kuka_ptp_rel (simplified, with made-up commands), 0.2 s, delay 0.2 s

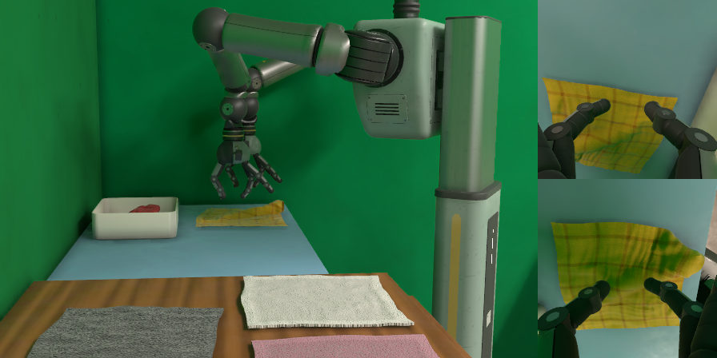R joints 102 19 -121 85 -64 14 -57, 586 -124 100, 1 1 -100, -84 -54 -1, 38, tips 0 -29 145, 23 100 131, 0 27 147, -23 102 129. L joints 104 17 -118 100 -64 9 29, 509 71 102, 0 0 -100, 79 61 0, 38, tips 0 29 145, 23 -102 129, 0 -27 146, -23 -103 129. Torso joints 719. Base. Camera -474 1640 425, 48 -86 -15, -87 -49 0

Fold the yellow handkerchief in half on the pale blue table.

R: PTP_REL {A1 -0.02, A2 -0.06, A3 -0.01, A4 -0.09, A5 -0.01, A6 0.03, A7 -0.02}
R: GRIP(38.6)
L: PTP_REL {A1 0.03, A2 0.05, A3 0.02, A4 0.04, A5 -0.02, A6 0.03, A7 -0.01}
L: GRIP(38.6)
SET_base({forward -0.4, left -2.2, turn_left -1.54})
